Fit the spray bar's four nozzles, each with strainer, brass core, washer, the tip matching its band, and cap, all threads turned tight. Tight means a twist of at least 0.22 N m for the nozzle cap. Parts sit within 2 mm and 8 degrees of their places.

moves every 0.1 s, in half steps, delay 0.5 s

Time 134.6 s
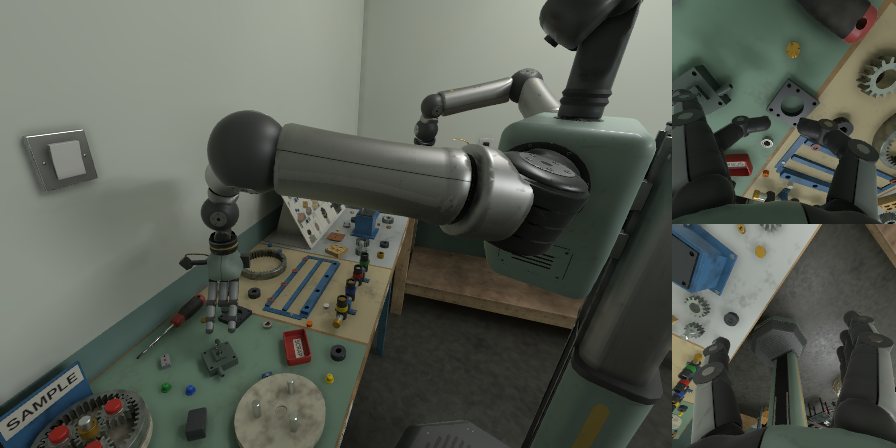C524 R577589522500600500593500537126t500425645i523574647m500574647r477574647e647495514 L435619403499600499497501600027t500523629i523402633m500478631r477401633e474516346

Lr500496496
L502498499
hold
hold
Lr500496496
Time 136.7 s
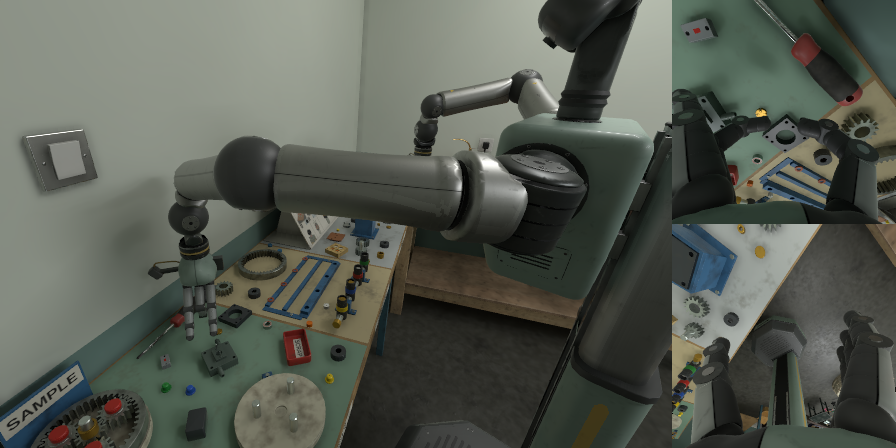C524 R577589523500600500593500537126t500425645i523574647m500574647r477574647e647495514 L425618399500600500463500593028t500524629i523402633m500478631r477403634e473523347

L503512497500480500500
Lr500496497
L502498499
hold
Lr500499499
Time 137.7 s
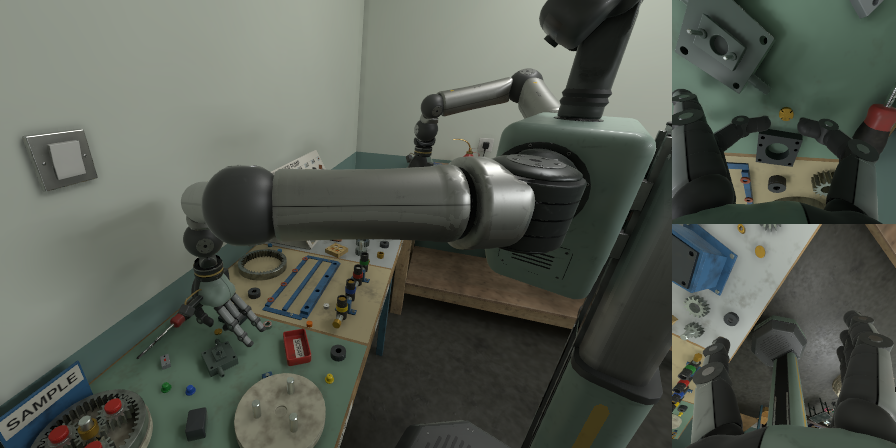C524 R577589522500600500593500537126t500425645i523574647m500574647r477574647e647495514 L433628393500600500405500533028t500524629i523402633m500478631r477397629e473530337

L502500499
L501504497
L501508497
L499508498
L500508500
L502508499
L502506499
L502504499
L504502498
L503502497
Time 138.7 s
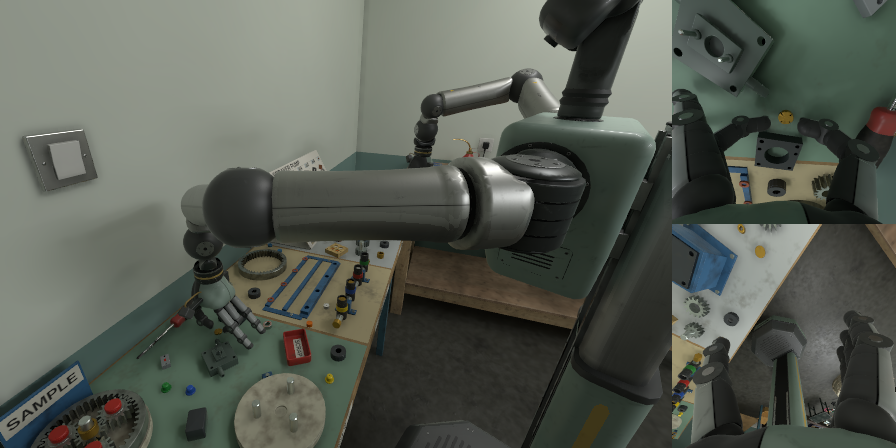C524 R577589522500600500593500537126t500425645i523574647m500574647r477574647e647495514 L433630393500600500405500533028t500524629i523402633m500478631r477398629e473530338

L501502497
L501502497i500495495
L502502499i500495495
L502498499i500494495
Li500494494
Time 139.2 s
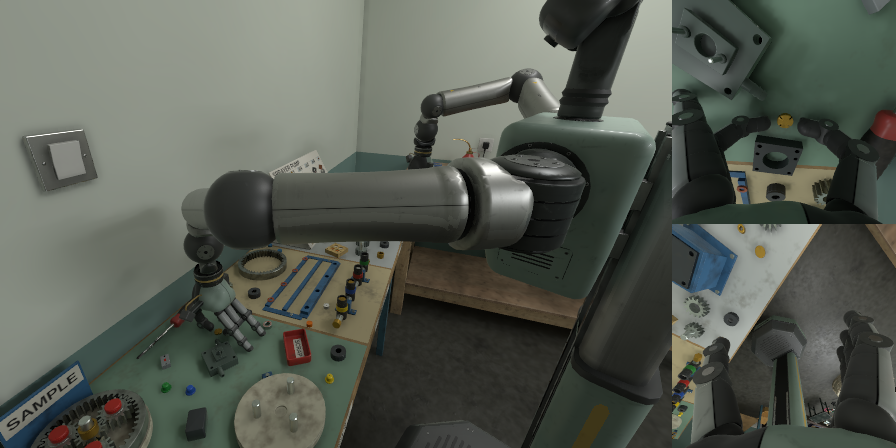C524 R577589522500600500593500537126t500425645i523574647m500574647r477574647e647495514 L433632393500600500406500533028t500524629i523402633m500478631r477398629e473531338

Li500496496
Li500497497
Li500498498
hold
Lt500498500m500502500
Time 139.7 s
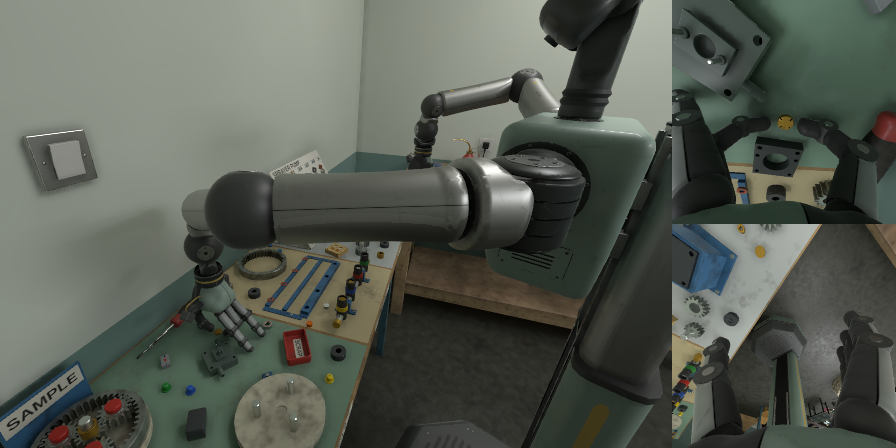C524 R577589522500600500593500537126t500425645i523574647m500574647r477574647e647495514 L433632393500600500406500533028t500524629i523400632m500478631r477398629e473532338

Lt500495500m500505500
hold
Lt500496500m500505500
Lt500497500m500505500
Lt500497500m500505500
Lt500497500m500505500
Lt500496500m500502500
Lt500500499i500498498m500502499r500501501
Li500501500m500503498r500505504
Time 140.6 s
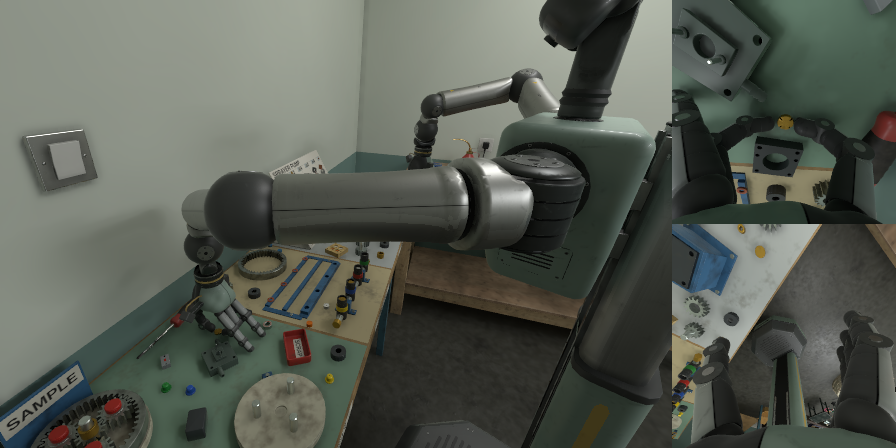C524 R577589522500600500593500537126t500425645i523574647m500574647r477574647e647495514 L433632393500600500405500533019t500519629i523400631m500483631r477398629e473532338

Li500502502r500506505
Lt500498499i500502501m500504498r500506505
Li500501501m500503499r500506505
hold
Lr500503502
Li500501500r500501501
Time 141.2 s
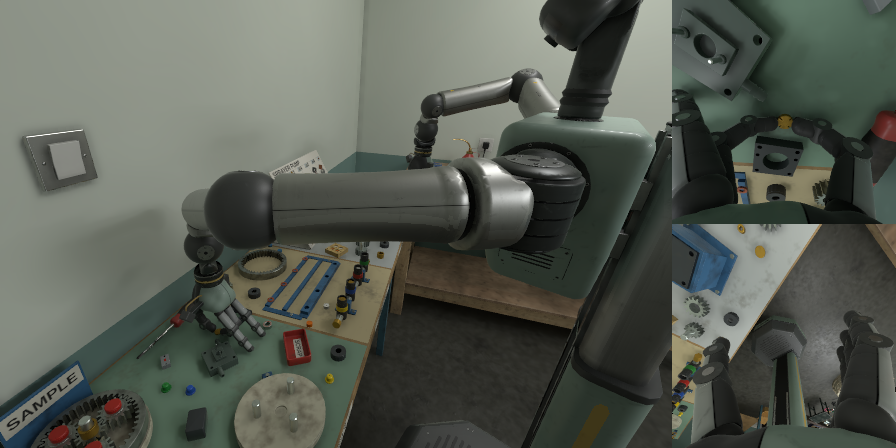C524 R577589522500600500593500537126t500425645i523574647m500574647r477574647e647495514 L433632393500600500405500533014t500518629i523401632m500486631r477399630e473532338

hold
L502496499r500503502
L502478499i500505503r500501501
L508454503499500503500
Re494500500 L524428512497500503500t500498499i500504503m500503499r500501500e500448506
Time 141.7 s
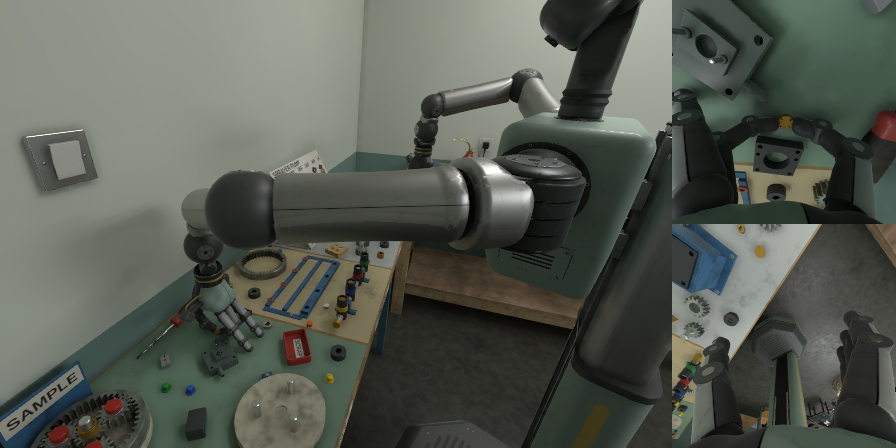C524 R577589522500600500593500537126t500425645i523574647m500574647r477574647e647495514 L433632393501600500405501533012t500518629i523403634m500488630r477404635e473532338

L544418523493500503500r500500499e503422518
L568422539493500503500e505428528
L585440547492500501500r500503502e508438540
L592458549492500501500e508452551
L598468553492500501500e511454558
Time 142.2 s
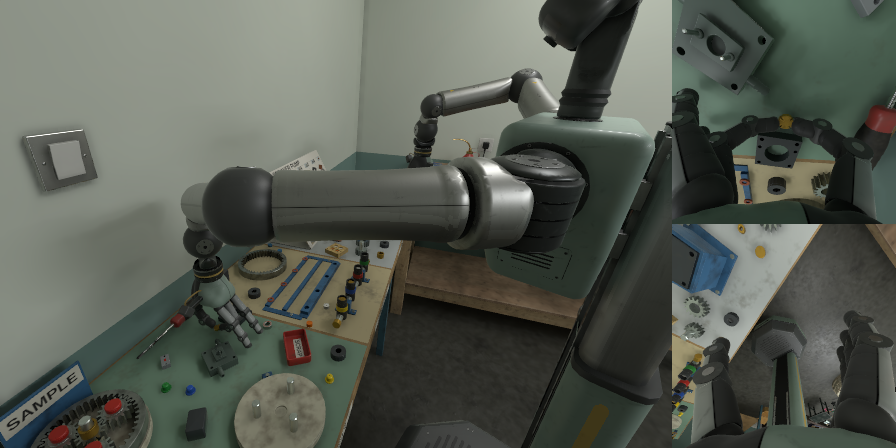C524 R576589522500600500593500537126t500425645i523574647m500574647r477574647e647495514 L433627394500600499406500533012t500517629i523407636m500488630r477404635e473529337

L600476554492500501500e514462570
L601480556493500503500e520460579
L602486557493500503500e523468586
L604490557492500501500e527476593
L604494557492500501500e535478596
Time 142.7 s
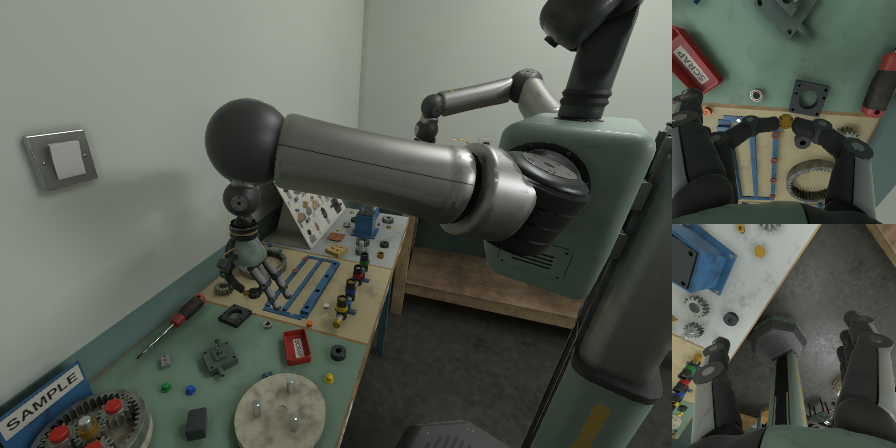C524 R577589523500600500593500537126t500425645i523574647m500574647r477574647e647495514 L452610404497600493406500533012t500517629i523409638m500488630r477407637e475511344

L602494557493500503500e542482595
L601492556493500503500e550482594
L600494554494500500500e558480593
L597498551494500500500
L591504547
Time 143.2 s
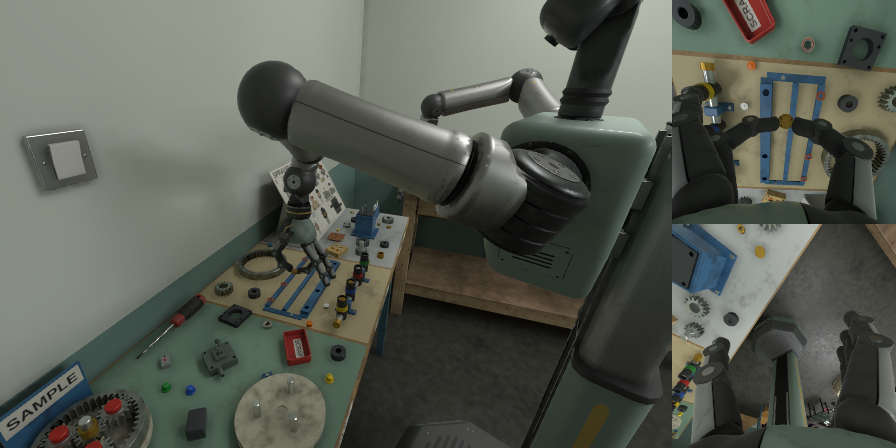C524 R577589523500600500593500537126t500425645i523574647m500574647r477574647e647495514 L479605420495599485406500533012t500517629i523409638m500488630r477409638e480501364

L575516534
L552526522500500500500
L526526506
L510522498
hold
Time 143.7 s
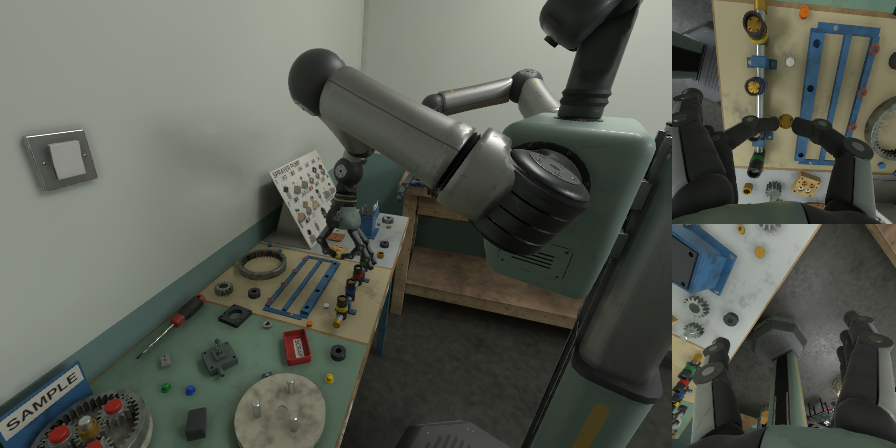C524 R577589523500600500593500537126t500425645i523574647m500574647r477574647e647495514 L507604435492597478406500533012t500517629i523409638m500488630r477409638e494496390

hold
hold
hold
hold
hold
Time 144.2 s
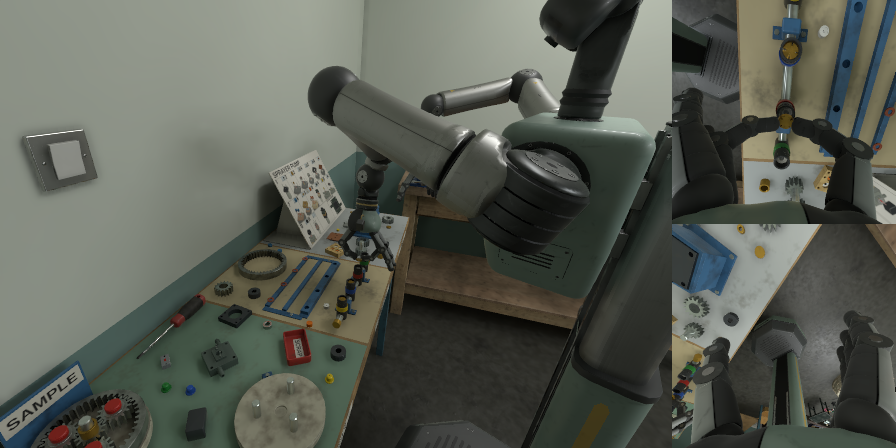C524 R577589523500600500593500537126t500425645i523574647m500574647r477574647e647495514 L520610441492597477406500533012t500517629i523409638m500488630r477409638e499502399

hold
L498500496
hold
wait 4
L498500496
L500504494
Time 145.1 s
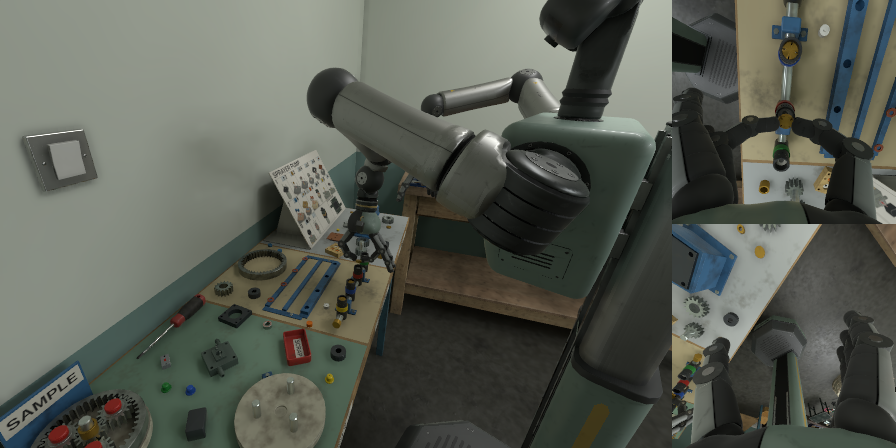C524 R577589523500600500593500537126t500425645i523574647m500574647r477574647e647495514 L519611441492597477406500533012t500517629i523409638m500488630r477409638e499502399

L500506494
L500506494
L500506496
L500508496
L501506497
L499504498
hold
L500502496
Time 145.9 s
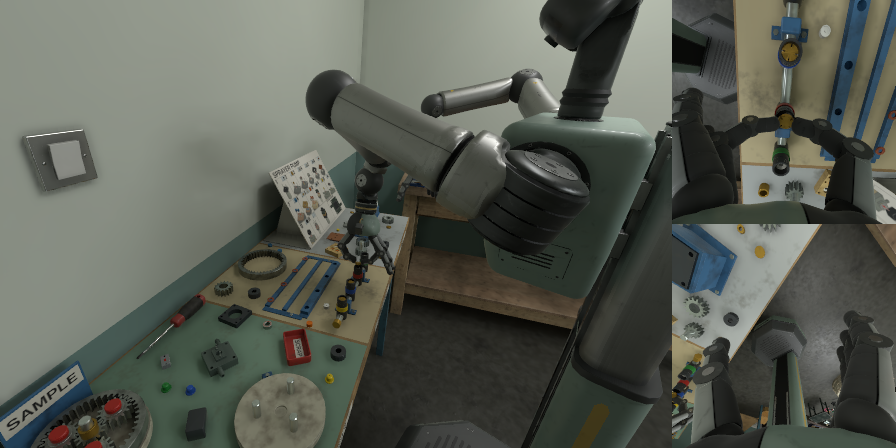C524 R577589523500600500593500537126t500425645i523574647m500574647r477574647e647495514 L519612440492597477406500533012t500517629i523409638m500488630r477409638e498503399

L501502497
L501502497
L501502497
L500502496
L500502496
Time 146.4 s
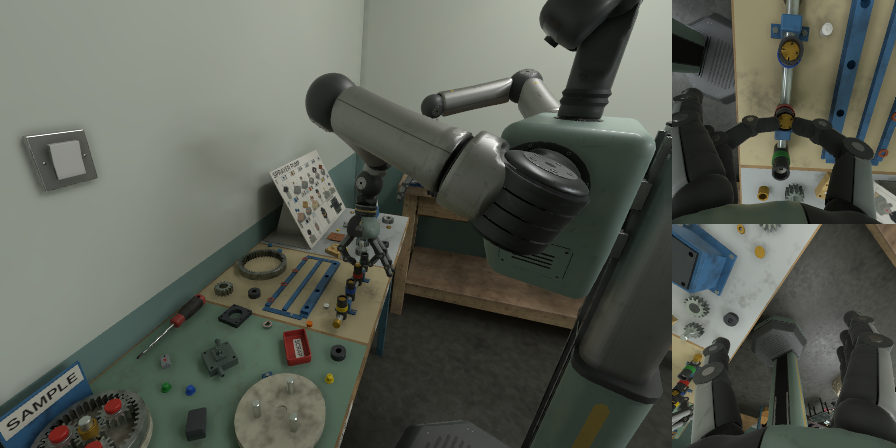C524 R577589523500600500593500537126t500425645i523574647m500574647r477574647e647495514 L519614440492597477406500533012t500517629i523409638m500488630r477409638e498504399

L501498497
hold
hold
hold
hold
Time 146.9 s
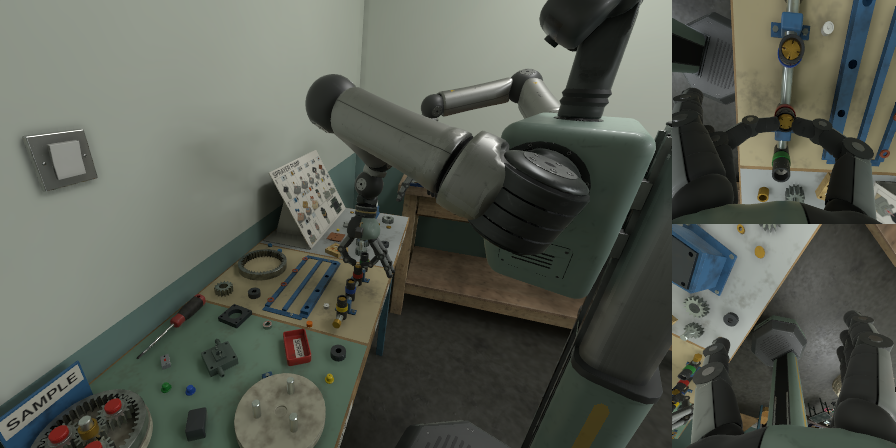C524 R577589523500600500593500537126t500425645i523574647m500574647r477574647e647495514 L519615440492597477406500533012t500517629i523409638m500488630r477409638e498505400

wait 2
L500500500
L501500502
L501498502
hold
L502500499m500502499
L501500497t500499500m500501500
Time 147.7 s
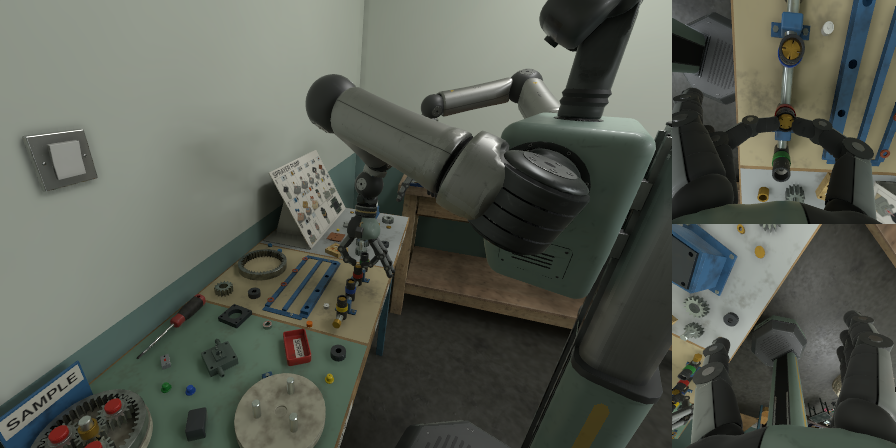C524 R577589523500600500593500537126t500425645i523574647m500574647r477574647e647495514 L519614440492597477406500533012t500517629i523409638m500488630r477409638e498505400

Lt500501500m500499500
hold
Lt500502500m500498500
Lt500502500m500498500
Lt500505500m500496500
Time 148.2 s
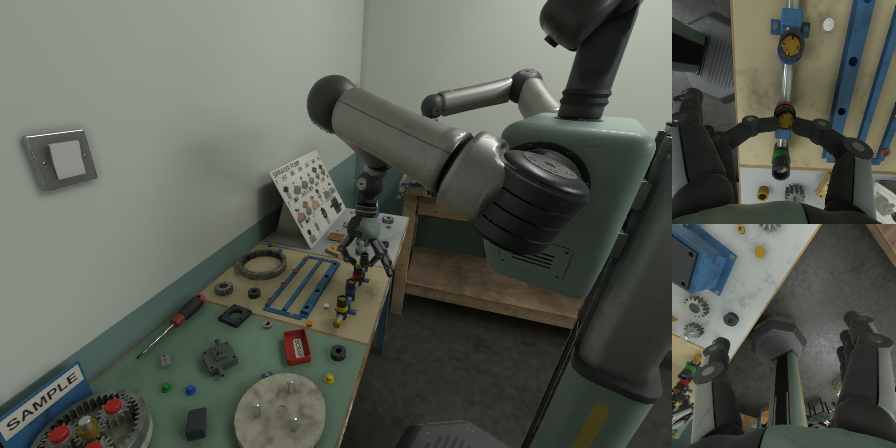C524 R577589523500600500593500537126t500425645i523574647m500574647r477574647e647495514 L519615441492597477406500533012t500517629i523409638m500488631r477409638e499505400

Lt500506500m500496500
hold
Lt500501500i500495497m500497500r500495497
Lt500499500i500492494r500492494
Li500491493r500491493
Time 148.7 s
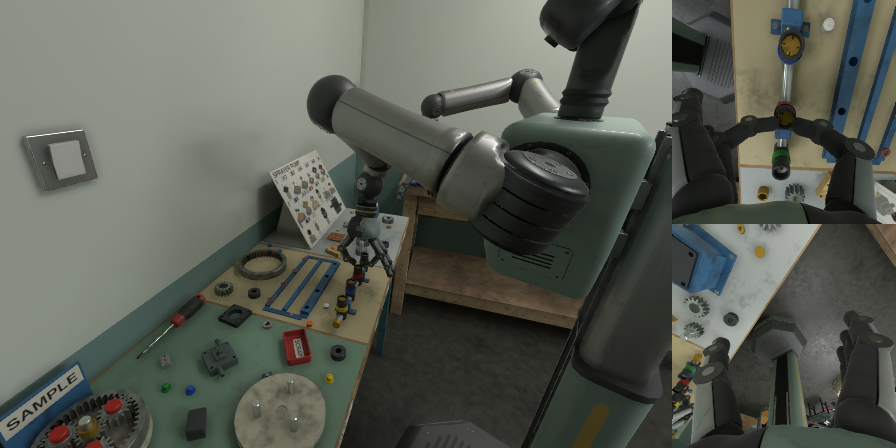C524 R577589523500600500593500537126t500425645i523574647m500574647r477574647e647495514 L519615441492597477406500533015t500519629i523409638m500486631r477409638e499505400

Lt500498501m500499500
Li500495496r500494495
hold
L501496497
L500480500502502499500
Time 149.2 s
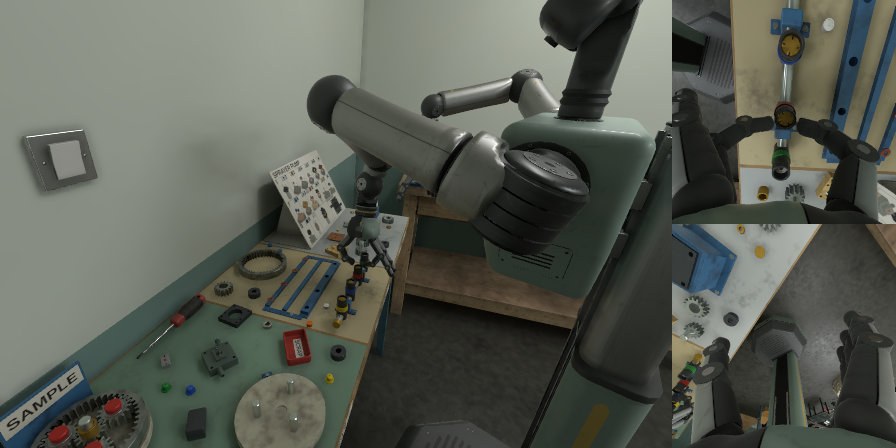C524 R577589523500600500593500537126t500425645i523574647m500574647r477574647e647495514 L519615441492597477406500533023t500522628i523404634m500482631r477403634e499505400

L497464499502508499500
L478460479504522498500
L456464451505538496500
L436468429507552495500
L426470416508558494500e452456390
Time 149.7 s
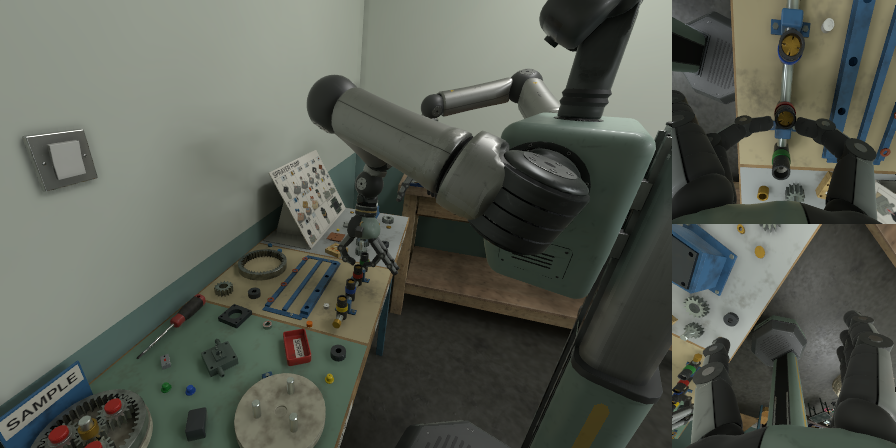C524 R577589523500600500593500537126t500425645i523574647m500574647r477574647e647495514 L519614441492597477406500533022t500521629i523397629m500481631r477398630e499505400

L422472411508560492500e454460374
L422472411507562491500e461470365
L422472411506564489500e460498352
L423472413504564490500e467516351
L419474410502564490500
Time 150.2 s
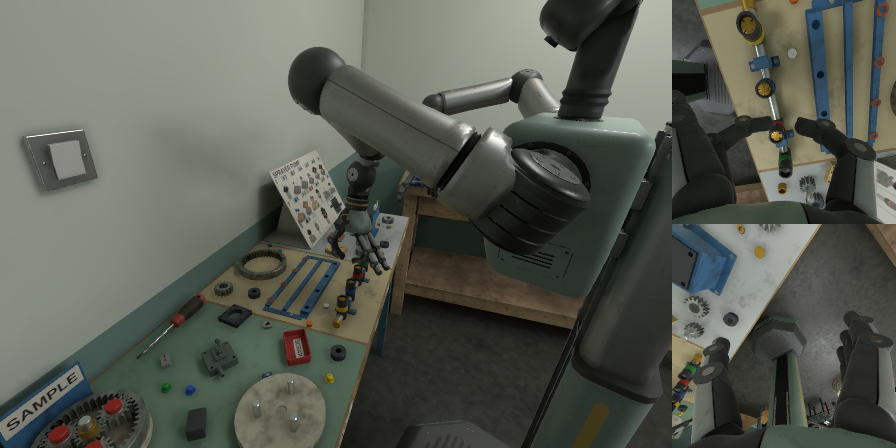C524 R577589523500600500593500537126t500425645i523574647m500574647r477574647e647495514 L508605431489598485421500562022t500521629i523397629m500481631r477398630e492496387

L423474413502562490500e493526369
L424474415500562489500e499532383
L428474420500558489500e509522412
L437478431500542494500
L449482445499524498500
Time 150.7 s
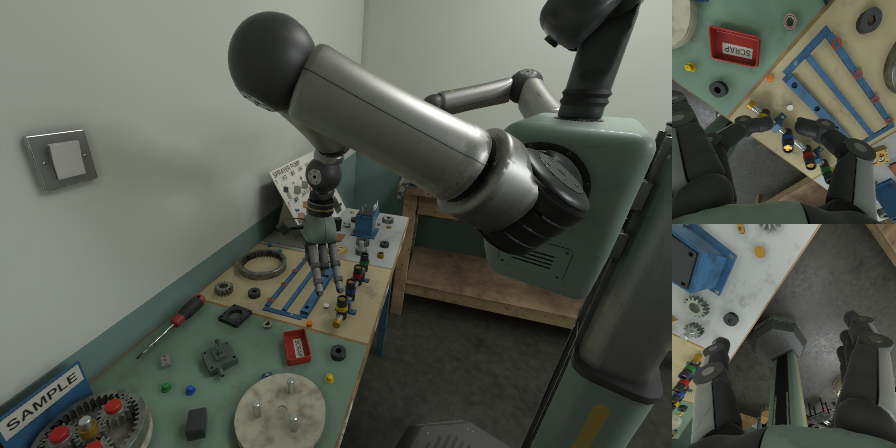C524 R577589523500600500593500537126t500425645i523574647m500574647r477574647e647495514 L486597407492600497469500595022t500521629i523398629m500481631r477398630e482491348

L467486462497512499500
L480490478
L491496489
hold
hold
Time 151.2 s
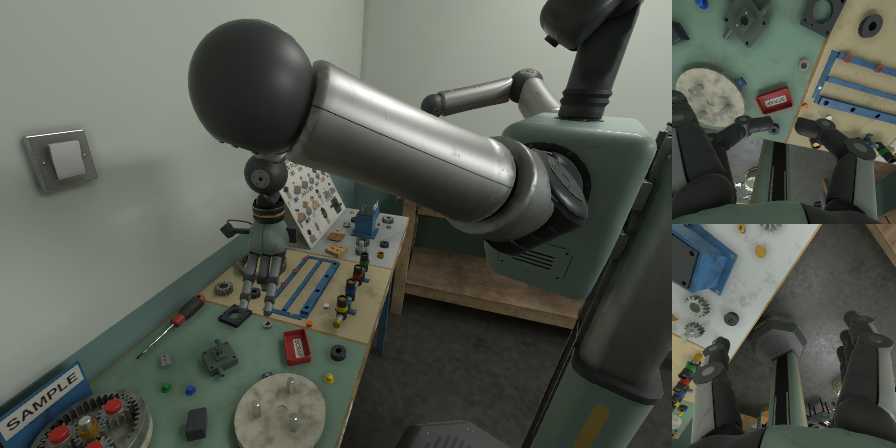C524 R577589522500600500593500537126t500425645i523574647m500574647r477574647e647495514 L467591386500600501517499599022t500521629i523397629m500481631r477398630e483497318

hold
hold
L502498499
L503498501
hold
hold
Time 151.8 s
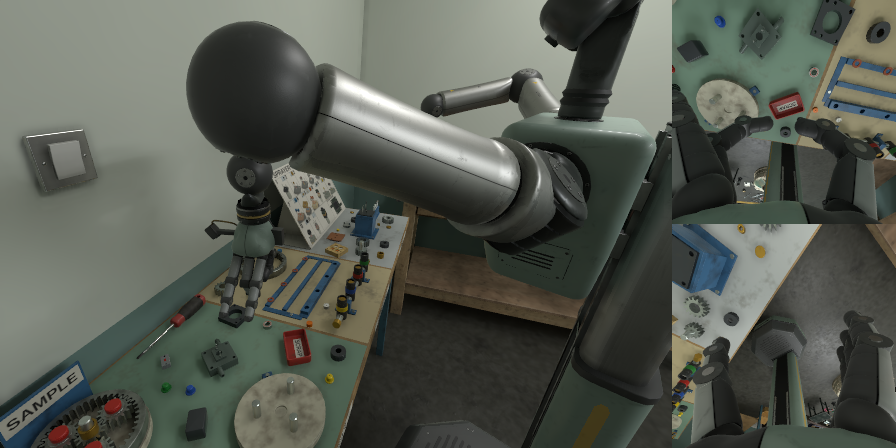C524 R577589522500600500593500537126t500425645i523574647m500574647r477574647e647495514 L463589382500600500520500598022t500521629i523398629m500481631r477398630e484498314

hold
B501496503
B505485513
B510469526
B514457536
B516452541
B516452541
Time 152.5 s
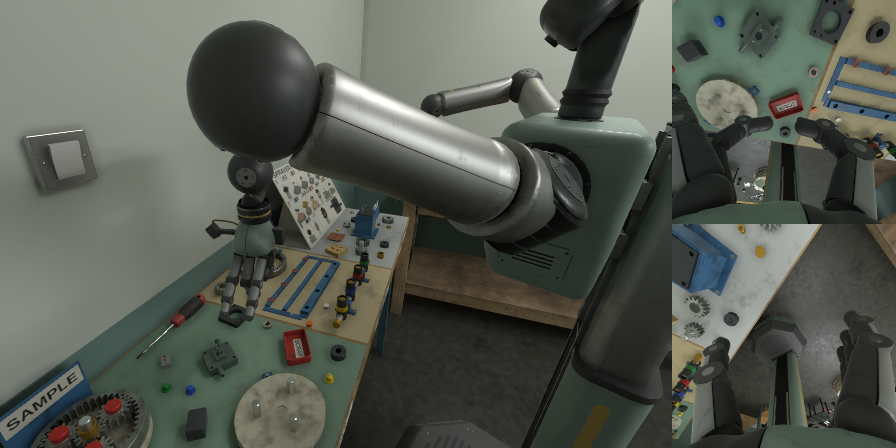C524 R577589522500600500593500537126t500425645i523574647m500574647r477574647e647495514 L463589382500600500520500598022t500521629i523398629m500481631r477398630e484498314

B514460535
B509474523
hold
hold
hold
